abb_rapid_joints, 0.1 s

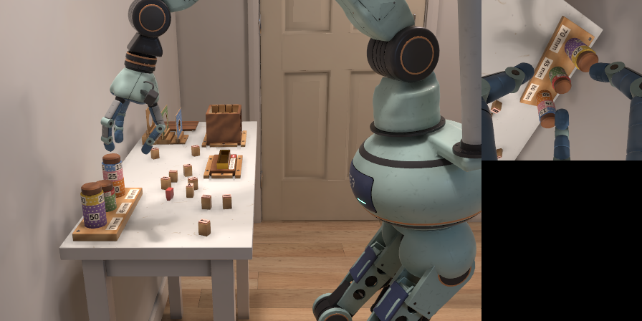R joints -8 28 92 -3 37 19, 578 83 186, 26 3 -97, 95 -17 25, 67, tips 0 -41 146, 36 21 146, -36 21 146. Torso joints 265. Camera 489 1165 501, -12 -94 -32, -99 14 -2
MoveAbsJ [-8.3,27.6,91.8,-2.6,37.2,19.4], vmax, fine, tool0;
g_MoveTo 66.6;
Set_thumb [0.0,-41.5,146.4];
Set_index [35.7,20.7,146.2];
Set_middle [-35.5,20.7,146.3];
Set_torso [264.9];

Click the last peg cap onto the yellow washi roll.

MoveAbsJ [-8.4,22.7,100.1,-3.4,30.0,20.3], vmax, fine, tool0;
Set_index [36.2,20.7,146.1];
Set_middle [-35.6,20.8,146.3];
